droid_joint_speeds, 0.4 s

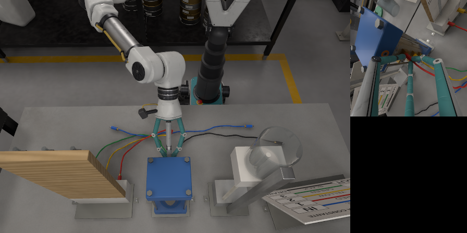R joints 110 48 -108 89 -104 56 44, 738 -221 1044, 63 4 -78, -78 -5 -63, 16, tips 0 -16 199, 8 11 199, -7 12 199. Torso joints 354. Base. Camera 981 -195 1738, -50 -2 -87, -4 100 0

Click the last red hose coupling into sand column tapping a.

[0.05, 0.09, -0.06, 0.20, -0.07, 0.01, 0.13, 0.95, 0.000, 0.000, 0.000, 0.001, 0.010, 0.001, -0.001, 0.007, 0.001, 0.003, 0.000, 0.000, 0.000]
